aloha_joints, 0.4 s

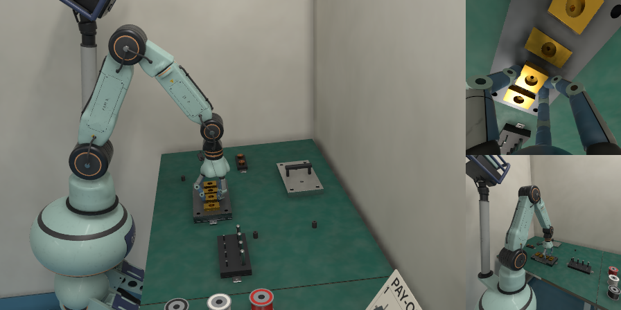R joints -1 11 127 2 33 -2, 341 8 40, -2 2 -100, 100 3 -2, 23, tips 0 -44 147, 5 4 146, -6 4 146. Torso joints 188. Base. Camera 369 -1341 817, 2 91 -42, 100 -6 -7
[-0.010, 0.189, 2.221, 0.027, 0.569, -0.040, 0.16, 0.000, -0.044, 0.147, 0.005, 0.004, 0.146, -0.006, 0.004, 0.146, 0.188, 0.000, 0.000, 0.000]

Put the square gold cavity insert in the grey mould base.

[-0.012, 0.187, 2.223, 0.026, 0.567, -0.036, 0.12, 0.000, -0.058, 0.147, 0.010, 0.005, 0.146, -0.010, 0.006, 0.146, 0.188, 0.000, 0.000, 0.000]
